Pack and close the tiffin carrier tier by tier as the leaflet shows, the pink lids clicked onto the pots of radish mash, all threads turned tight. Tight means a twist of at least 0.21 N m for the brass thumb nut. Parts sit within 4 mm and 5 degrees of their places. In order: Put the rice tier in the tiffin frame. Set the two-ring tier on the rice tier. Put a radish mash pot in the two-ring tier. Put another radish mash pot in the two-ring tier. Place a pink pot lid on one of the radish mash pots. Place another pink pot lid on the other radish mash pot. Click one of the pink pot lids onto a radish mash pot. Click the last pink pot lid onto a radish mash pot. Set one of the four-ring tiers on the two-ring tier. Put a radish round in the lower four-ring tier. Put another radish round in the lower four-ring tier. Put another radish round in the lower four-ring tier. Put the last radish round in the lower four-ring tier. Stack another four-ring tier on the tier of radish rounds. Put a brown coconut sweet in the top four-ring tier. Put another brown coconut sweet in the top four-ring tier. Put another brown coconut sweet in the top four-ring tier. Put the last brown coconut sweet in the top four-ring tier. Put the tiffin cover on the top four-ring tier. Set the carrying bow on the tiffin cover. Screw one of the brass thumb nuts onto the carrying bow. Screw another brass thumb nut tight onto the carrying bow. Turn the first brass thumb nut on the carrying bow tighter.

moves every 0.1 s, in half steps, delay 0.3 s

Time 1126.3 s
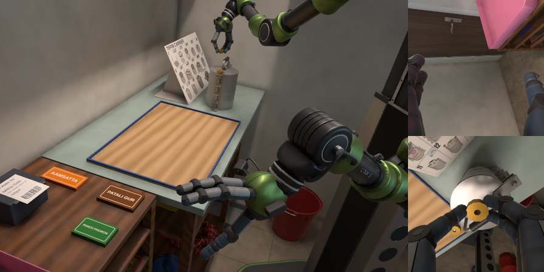C529 R530598638500600500581500558020t500481645i512518646m488519646e574558568 L508593342413534464531594513126t500575645i512426647m488426647e623596390

R544504525500494500500
R545504521
R547508517500494500500
R547512513
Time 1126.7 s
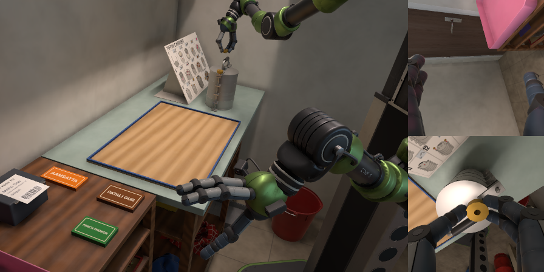C529 R536599644500600500579500561020t500481645i512518646m488519646e577553573 L508593342413534464531594513126t500575645i512426647m488426647e623596390

R541520510502496500500
R532528506
R522536503500498500500
R514536501
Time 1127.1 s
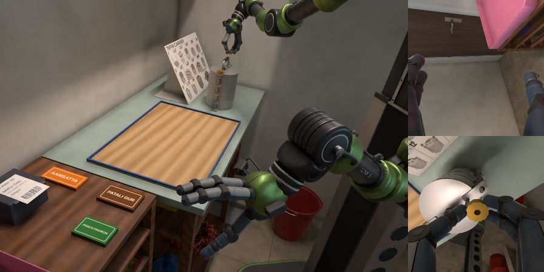C529 R544601647500600499577500563020t500481645i512518646m488519646e580550575 L508593342413534464531594513126t500575645i512426647m488426647e623596390

R508524500
hold
hold
hold
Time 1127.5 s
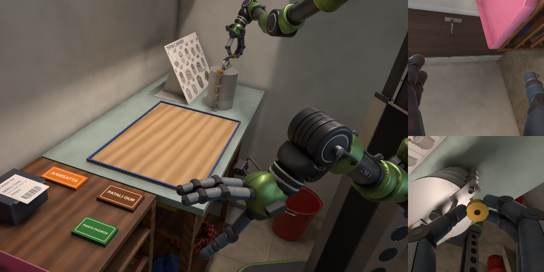C529 R548606648500600499577500564020t500481645i512518646m488519646e582550576 L508593342413534464531594513126t500575645i512426647m488426647e623596390

hold
R500498498
R496498500
R492498500
R488496501
